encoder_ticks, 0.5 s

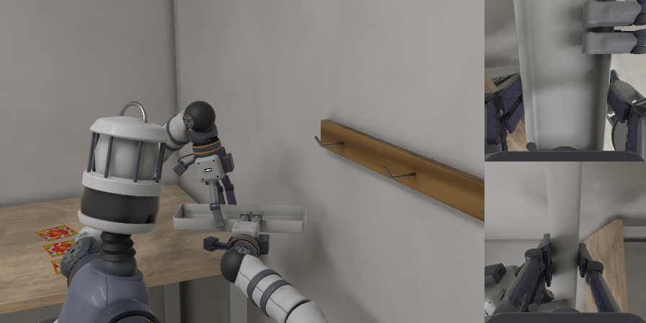R joints 110 31 107 133 -153 -46 163, 374 113 1108, 50 86 -2, -1 -1 -100, 28. L joints 150 45 101 101 -57 -111 37, 332 179 1114, 19 -10 -98, -50 -87 0, 99. Torso joints 401. Camera -219 -1277 1667, 37 89 -27, 92 -38 -1
3301,2399,3267,3566,306,1525,3899,28,3753,2558,3201,3195,1402,783,2471,99,401

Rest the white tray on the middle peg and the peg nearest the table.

3294,2399,3270,3567,296,1525,3903,24,3752,2559,3201,3194,1404,784,2471,120,401
